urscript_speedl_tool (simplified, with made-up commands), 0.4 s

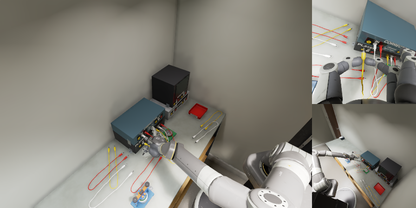R -56 828 551, -50 66 56, 51 -30 81, 4, tips 0 -16 158, 30 106 171, 0 11 161, -30 104 171. Base. Camera 1017, 0 67 75, 100 1 0

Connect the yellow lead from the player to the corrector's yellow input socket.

speedl(in_tool([-0.022, 0.026, 0.162, -0.39, -0.02, 0.25]), a=5)
rq_move(255)
set_thumb([0.000, 0.005, -0.004])
set_index([0.000, -0.008, 0.003])
set_middle([0.000, -0.007, -0.007])
set_ring([0.000, -0.006, 0.003])
set_base([0.000, 0.000, 0.000])
